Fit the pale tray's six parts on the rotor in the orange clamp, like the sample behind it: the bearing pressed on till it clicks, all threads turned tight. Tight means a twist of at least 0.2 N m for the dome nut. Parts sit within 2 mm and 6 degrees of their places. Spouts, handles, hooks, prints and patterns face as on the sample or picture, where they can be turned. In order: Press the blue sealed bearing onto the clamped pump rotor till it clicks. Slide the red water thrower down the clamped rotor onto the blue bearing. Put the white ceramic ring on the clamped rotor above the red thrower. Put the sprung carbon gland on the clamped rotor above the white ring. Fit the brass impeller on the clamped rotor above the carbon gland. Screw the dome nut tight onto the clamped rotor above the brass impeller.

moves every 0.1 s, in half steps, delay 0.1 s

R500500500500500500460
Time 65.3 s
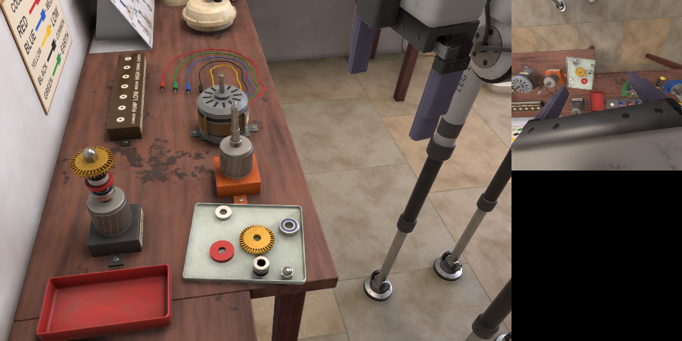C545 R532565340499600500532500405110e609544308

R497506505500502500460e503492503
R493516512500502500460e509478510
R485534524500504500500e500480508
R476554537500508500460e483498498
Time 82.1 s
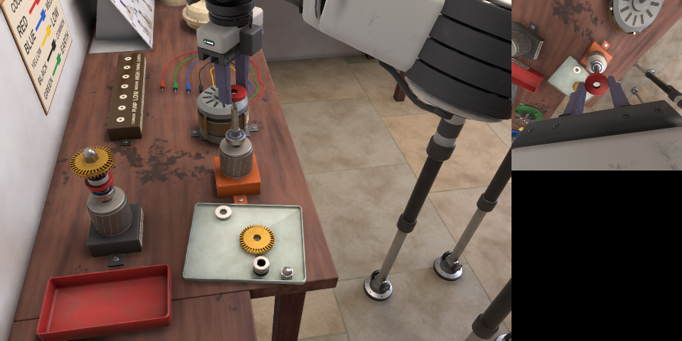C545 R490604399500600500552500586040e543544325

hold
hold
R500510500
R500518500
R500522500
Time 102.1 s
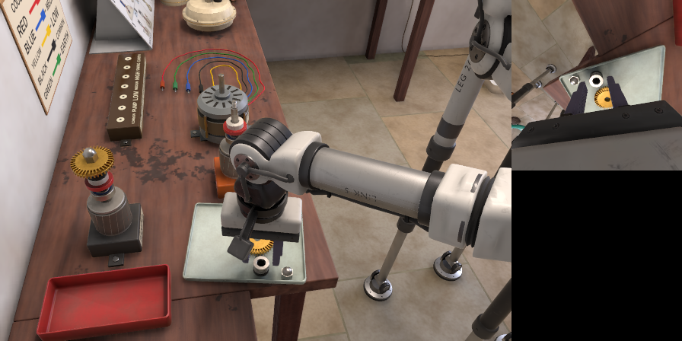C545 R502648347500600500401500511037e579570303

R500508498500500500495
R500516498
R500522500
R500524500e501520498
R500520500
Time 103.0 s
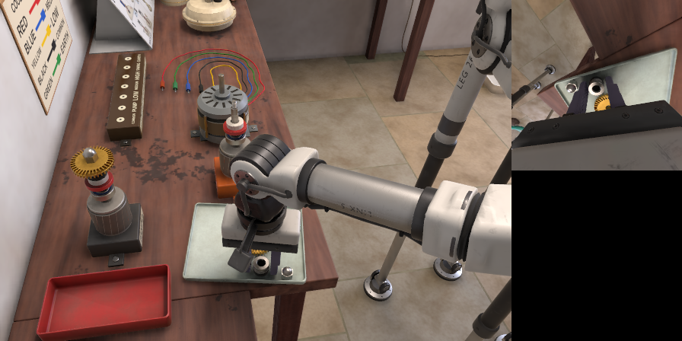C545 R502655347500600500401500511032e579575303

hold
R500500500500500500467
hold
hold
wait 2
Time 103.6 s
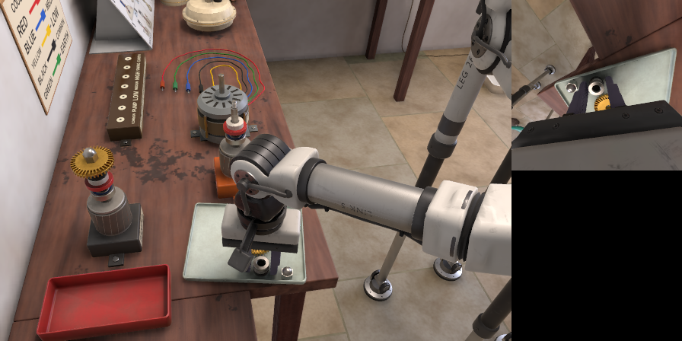C545 R502654347500600500401500511030e579575303

hold
R500498500
R500486500
R500468500
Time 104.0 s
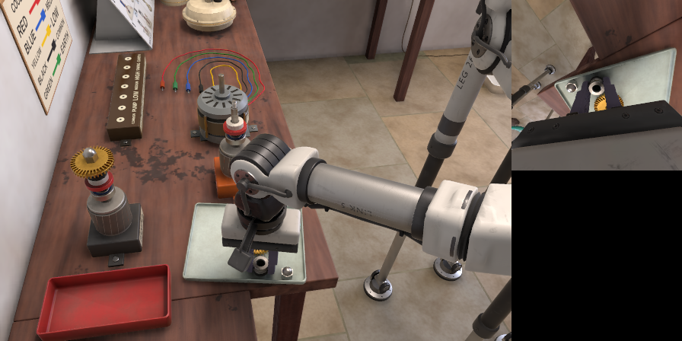C545 R502654347500600500401500511024e579574303

R500438502
R500412508
R498398517
R493396531
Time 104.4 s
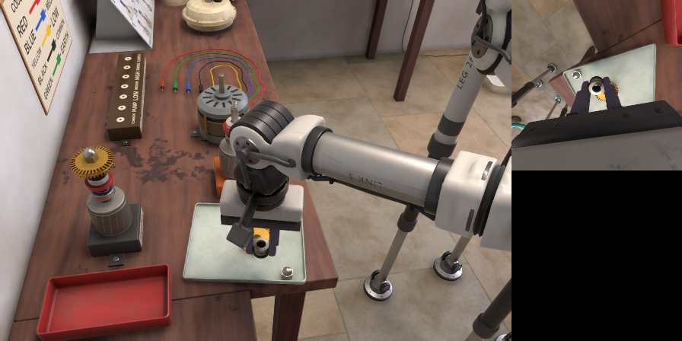C545 R501639348500600500401500511024e580568303

R490400544
R489406556
R486414567
R483420574e445460526
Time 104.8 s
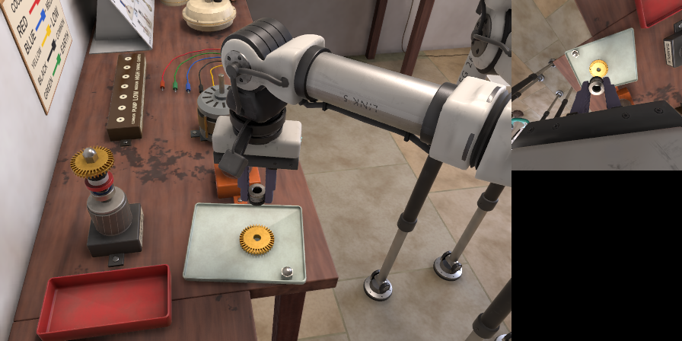C545 R499618358500600500401500511024e576556306

R481428581e439464530
R481436587500500500500e434464535
R481448596e428464543
R479458598e425470547
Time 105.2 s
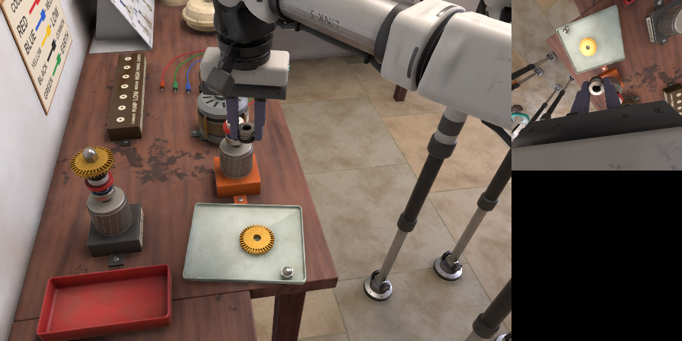C545 R495603376500600500401500511024e563548312

R478474594500500500500
R482492585
R487508563
R492520541
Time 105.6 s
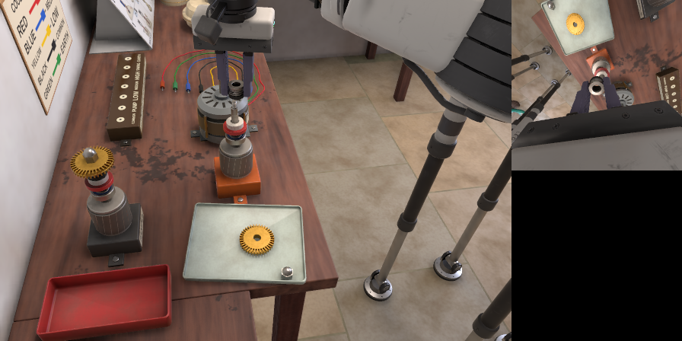C545 R491599395500600500401500511024e548542322

R495522522
R498520509
hold
R500504500
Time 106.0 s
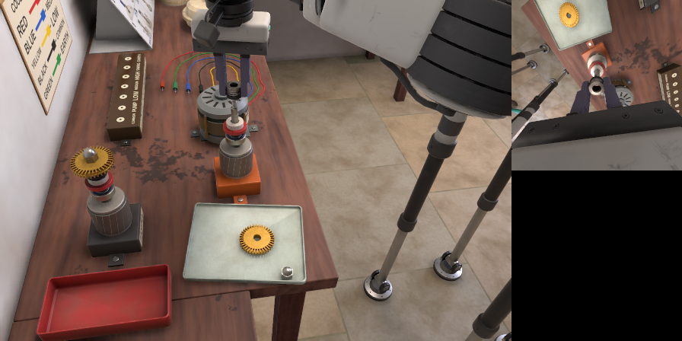C545 R490603399500600500401500511024e543543325

hold
hold
R500510500
R500520500
R500524500
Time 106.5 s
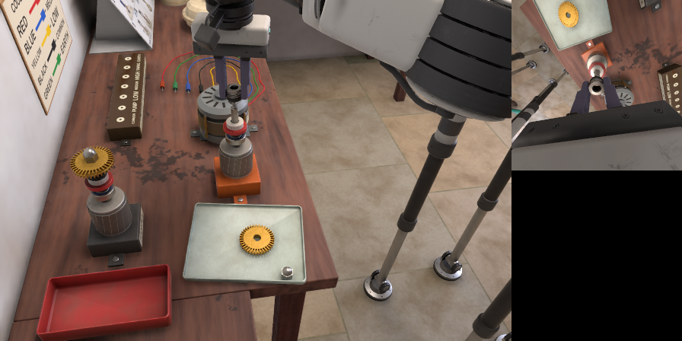C545 R490605399500600500401500511024e543544325

R500522500
R500526500
R500532500
R498534500
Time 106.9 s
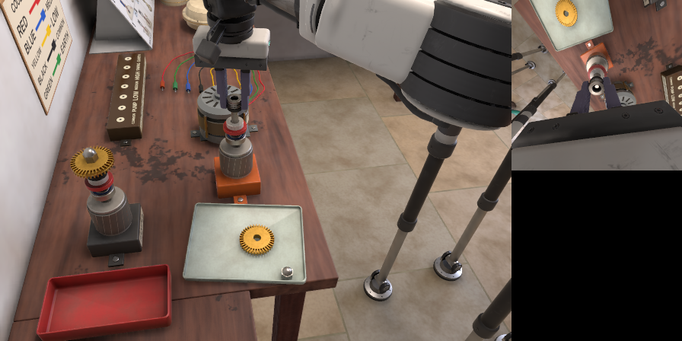C545 R490610399500600500401500511024e542546324

R500536500
R500536500
R500528500
R500518500
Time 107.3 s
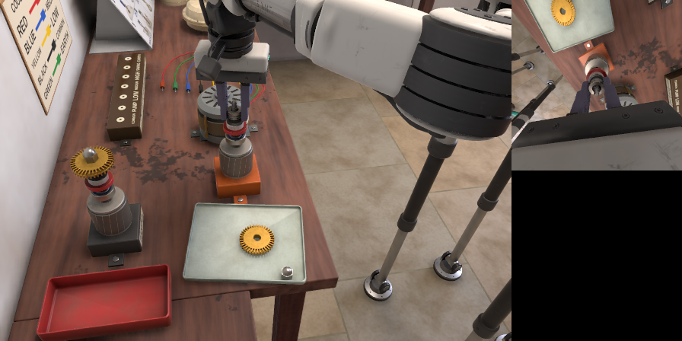C545 R490616399500600500401500511024e541548324

R500510500
R500506500
R500502500
hold
hold
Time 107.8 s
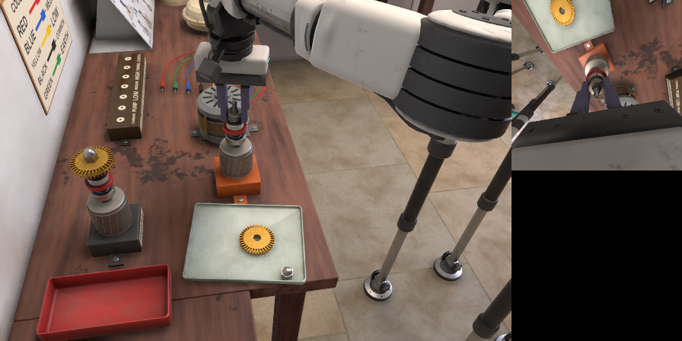C545 R490616399500600500401500511024e541548324

R500502500500500500540
R500502500500500500540
R500502500500500500540
R500502500500500500540
R500500500500500500535
hold
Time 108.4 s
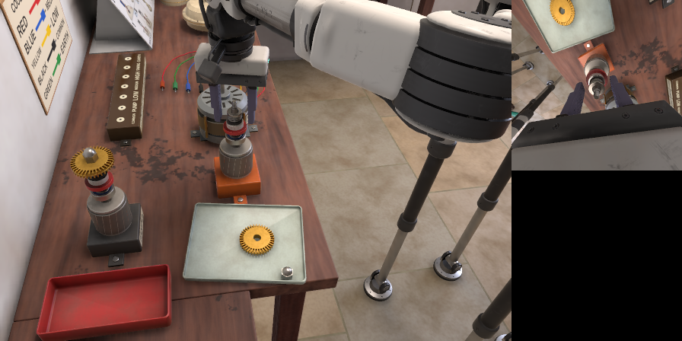C545 R490617399500600500401500511054e541549324

hold
hold
R500494500
R500482500
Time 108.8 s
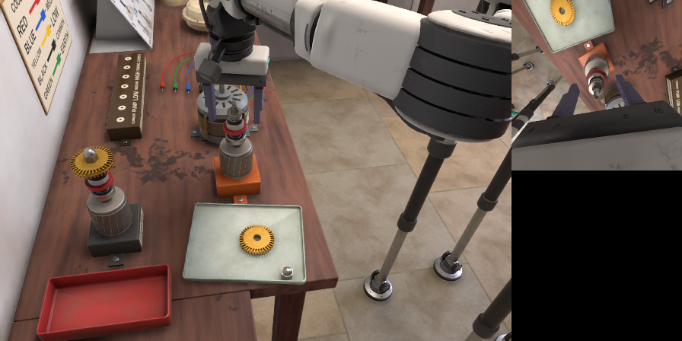C545 R490617399500600500401500511068e541548324

R500462500e504490501
R500440500
R501432496500512500500
R503438487500530500500
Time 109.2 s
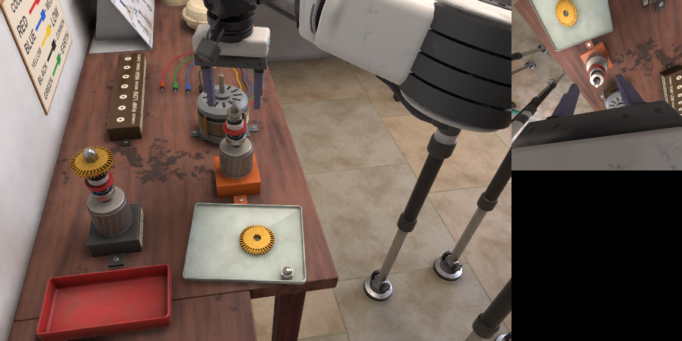C545 R490607399499600500401499512068e542546324

R507458469500554500500
R512480448500578500500
R516506430500594500500
R518530417500598498500
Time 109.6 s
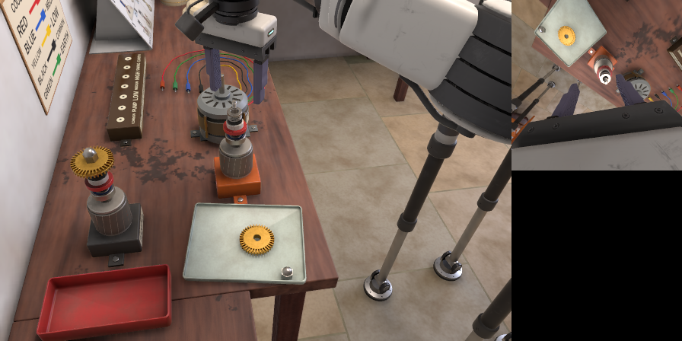C545 R492600391499600500416499554068e547546321

R520548415500600498500
R521560419500600500500
R519568427502600500500e554578462
R515576435500598500500e552574468
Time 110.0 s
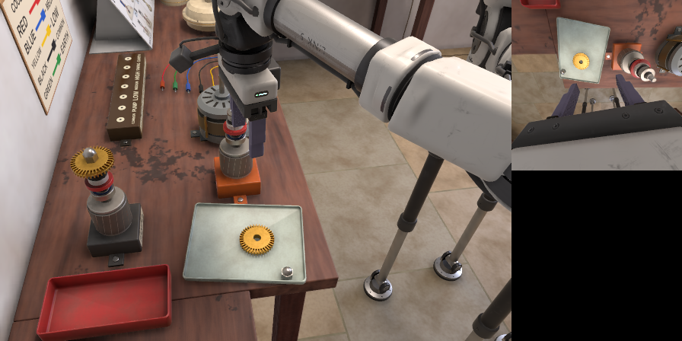C545 R496610374500600500473500596068e559559310

R511584446500598500500
R510590456500600500500
R507592469500600500500
R504594483500598502500
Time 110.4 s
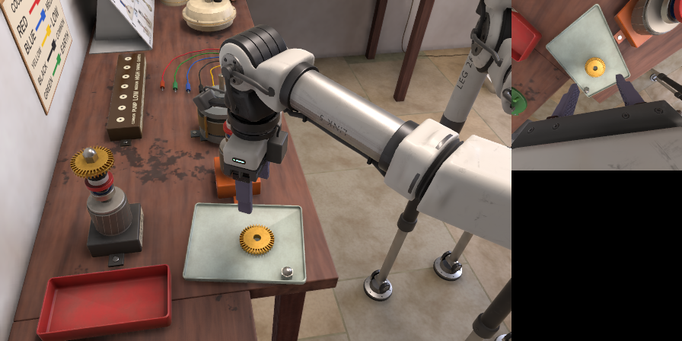C545 R499629363500600500543500590068e569573305

R502584493500588502500
R500568498500570500500
R498548500500544500500
R500532502500520500500
